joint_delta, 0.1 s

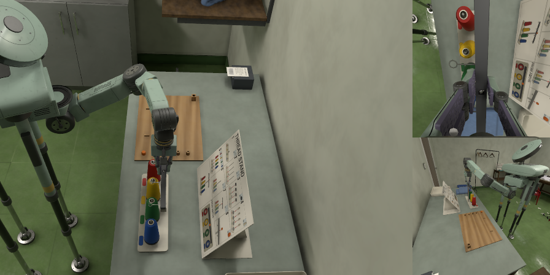R joints 8 117 75 83 64 107 12, 516 -420 1076, 0 0 -100, 93 -36 0, 18. Torso joints 614. Base. Camera 230 -1210 2187, 33 58 -74, 91 -41 8

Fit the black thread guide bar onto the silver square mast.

R497494503510503493497492 B500500500
